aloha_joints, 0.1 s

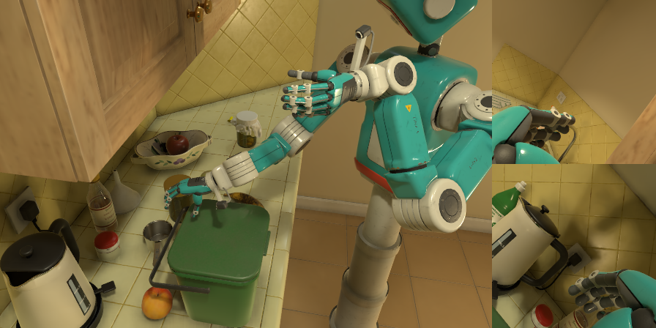R joints 40 13 -29 72 -22 -67 68, 489 -183 1152, 38 -14 -91, 71 -59 39, 47, tips 10 3 82, 14 60 82, 2 59 83, -8 60 80, -18 59 72. L joints 67 15 -33 125 3 -90 125, 392 33 1500, 72 -70 2, -69 -72 -5, 63, tips 10 8 81, 14 -69 82, 3 -70 83, -8 -70 80, -19 -69 68. Torso joints 629. Camera 720 407 1716, -46 -67 -58, -83 56 0
[1.176, 0.266, -0.575, 2.175, 0.057, -1.578, 2.174, 1.00, 0.010, 0.008, 0.081, 0.014, -0.069, 0.082, 0.003, -0.070, 0.083, -0.008, -0.070, 0.080, -0.019, -0.069, 0.068, 0.693, 0.236, -0.503, 1.258, -0.390, -1.176, 1.194, 0.74, 0.010, 0.003, 0.082, 0.014, 0.060, 0.082, 0.002, 0.059, 0.083, -0.008, 0.060, 0.080, -0.018, 0.059, 0.072, 0.629]

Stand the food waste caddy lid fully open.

[1.177, 0.266, -0.575, 2.177, 0.057, -1.579, 2.174, 1.00, 0.010, 0.008, 0.081, 0.014, -0.069, 0.082, 0.003, -0.070, 0.083, -0.008, -0.070, 0.080, -0.019, -0.069, 0.068, 0.587, 0.230, -0.560, 1.516, -0.501, -1.312, 1.194, 0.75, 0.010, 0.002, 0.082, 0.014, 0.060, 0.082, 0.002, 0.060, 0.083, -0.008, 0.060, 0.080, -0.018, 0.061, 0.071, 0.629]
